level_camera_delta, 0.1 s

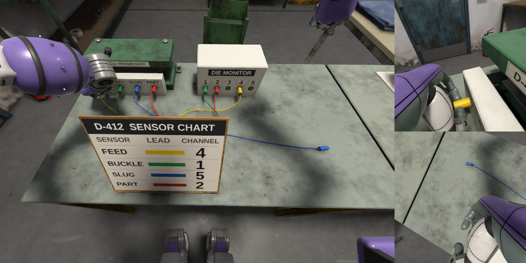R 316 167 447, 31 51 80, 13 81 -57, 16, tips 17 25 106, 17 68 108, 6 43 74, -10 40 66. L -378 448 457, -1 91 42, 100 0 4, 4, tips 16 -33 106, 18 -59 108, 7 -46 62, -11 -44 56. Base. Head 0 59. Camera 488, 0 86 51, 100 0 0

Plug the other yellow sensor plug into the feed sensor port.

R500500500500500500501t500500500i500500500m500500500r500500500 L500500500500500500503t500503500i500498499m500500500r500500500
